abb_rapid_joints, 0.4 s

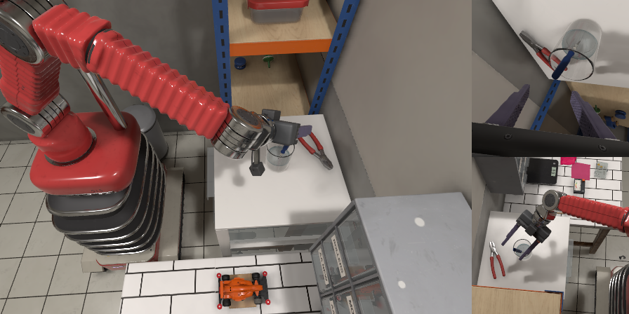R joints -65 33 82 59 57 -121, 142 731 322, -53 58 -62, -52 -80 -30, 80. Camera 588 561 874, -54 2 -84, 6 100 -2
MoveAbsJ [-65.1,33.4,82.2,59.1,57.2,-120.8], vmax, fine, tool0;
g_MoveTo 80.0;

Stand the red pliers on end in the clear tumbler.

MoveAbsJ [-70.9,38.0,68.9,39.8,60.3,-112.6], vmax, fine, tool0;
